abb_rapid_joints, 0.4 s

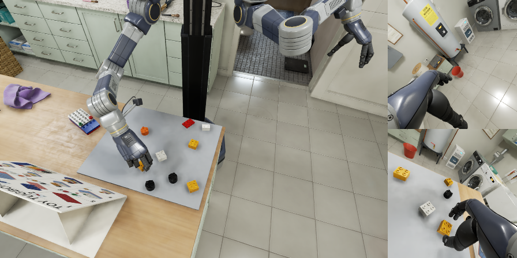R joints 33 54 -51 67 61 -73 -35, 610 -175 51, 0 0 -100, 66 75 0, 45, tips 15 16 125, 23 77 126, 6 77 125, -10 40 66, -22 39 60. L joints 22 99 73 107 -67 -95 -74, 242 590 261, 0 0 -100, -62 -78 -1, 96, tips 15 12 123, 21 -106 124, 4 -106 125, -13 -107 122, -28 -104 102. Torso joints 589. Base. Camera 1008 10 702, -65 0 -76, -3 100 2
T_ROB_R: MoveAbsJ [33.3,53.8,-50.5,67.3,60.6,-73.3,-34.9], vmax, fine, tool0;
T_ROB_R: g_MoveTo 45.2;
T_ROB_R: Set_thumb [14.9,16.5,124.5];
T_ROB_R: Set_index [23.5,76.6,125.6];
T_ROB_R: Set_middle [6.0,76.9,125.3];
T_ROB_R: Set_ring [-10.0,40.1,66.3];
T_ROB_R: Set_little [-21.6,39.1,59.5];
T_ROB_L: MoveAbsJ [21.7,99.3,72.6,106.5,-67.3,-95.0,-73.6], vmax, fine, tool0;
T_ROB_L: g_MoveTo 96.0;
T_ROB_L: Set_thumb [15.1,12.0,123.1];
T_ROB_L: Set_index [21.1,-105.7,124.2];
T_ROB_L: Set_middle [4.0,-106.2,125.3];
T_ROB_L: Set_ring [-12.5,-106.9,121.5];
T_ROB_L: Set_little [-28.1,-104.4,102.2];
Set_torso [588.5];
Set_base [0.0,0.0,0.0];

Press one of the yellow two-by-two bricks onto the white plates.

T_ROB_R: MoveAbsJ [33.9,52.7,-52.3,66.3,60.9,-70.9,-36.0], vmax, fine, tool0;
T_ROB_R: g_MoveTo 45.1;
T_ROB_R: Set_thumb [14.9,15.6,124.5];
T_ROB_R: Set_index [23.5,76.7,125.6];
T_ROB_R: Set_ring [-10.0,40.0,66.4];
T_ROB_R: Set_little [-21.1,39.1,58.9];
T_ROB_L: MoveAbsJ [21.7,99.4,72.6,106.5,-67.4,-95.0,-73.6], vmax, fine, tool0;
Set_base [0.0,-0.1,0.0];
